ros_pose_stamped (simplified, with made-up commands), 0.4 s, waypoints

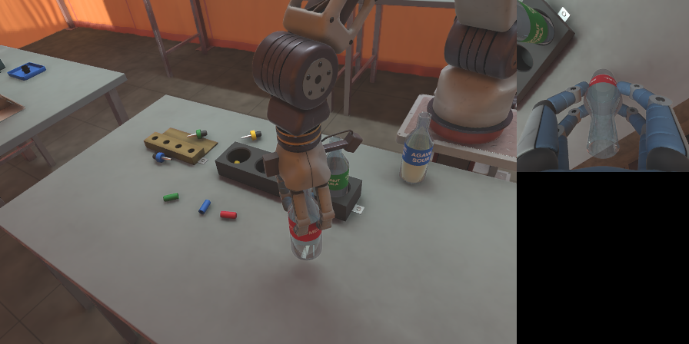R 788 -168 144, 0 0 -100, 67 74 0, 37, tips 19 -26 146, 18 27 146, -18 25 145, -18 -25 145. Base. Camera 1123 28 582, -58 -48 -66, -54 83 -13
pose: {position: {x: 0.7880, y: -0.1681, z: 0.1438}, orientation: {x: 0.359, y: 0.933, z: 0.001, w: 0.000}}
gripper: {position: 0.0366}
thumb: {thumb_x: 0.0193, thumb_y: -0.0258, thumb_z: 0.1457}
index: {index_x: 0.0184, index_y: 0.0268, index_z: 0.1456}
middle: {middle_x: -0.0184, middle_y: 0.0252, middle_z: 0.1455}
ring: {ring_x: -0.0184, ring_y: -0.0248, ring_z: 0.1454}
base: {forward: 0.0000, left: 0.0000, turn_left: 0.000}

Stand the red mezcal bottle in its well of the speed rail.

pose: {position: {x: 0.7332, y: -0.2369, z: 0.1582}, orientation: {x: 0.390, y: 0.921, z: 0.003, w: 0.001}}
gripper: {position: 0.0218}
thumb: {thumb_x: 0.0183, thumb_y: 0.0050, thumb_z: 0.1317}
index: {index_x: 0.0194, index_y: -0.0171, index_z: 0.1226}
middle: {middle_x: -0.0174, middle_y: -0.0167, middle_z: 0.1235}
ring: {ring_x: -0.0174, ring_y: 0.0161, ring_z: 0.1234}
